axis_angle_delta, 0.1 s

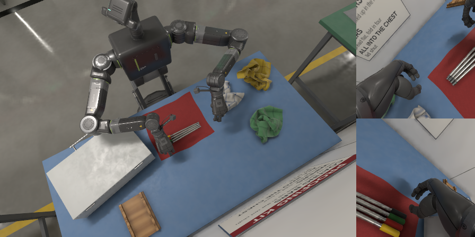R 526 -116 916, 1 0 -100, 100 1 1, 21, tips 15 29 124, 24 65 125, 6 64 125, -9 40 66, -21 39 60. L 497 192 976, 1 -1 -100, -97 24 -1, 19, tips 15 -33 123, 23 -66 125, 6 -66 124, -10 -40 65, -21 -39 58. Base. Camera 824 -136 2019, -36 12 -92, 46 89 -6

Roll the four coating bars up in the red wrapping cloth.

right position: 0.1 0.1 -0.4; gripper: 2.1; thumb: 0.0 0.0 0.0; index: 0.0 0.1 0.0; middle: 0.0 0.0 0.0; little: -0.1 0.0 0.0
left position: 0.5 -1.3 -1.3; rotation: 0.04 -0.12 0.99 2.2; gripper: 1.4; thumb: 0.0 0.0 0.0; index: 0.0 0.3 0.0; middle: 0.0 0.2 0.0; ring: 0.0 0.0 0.0; little: 0.0 0.0 0.0
base: 0.0 0.0 0.0
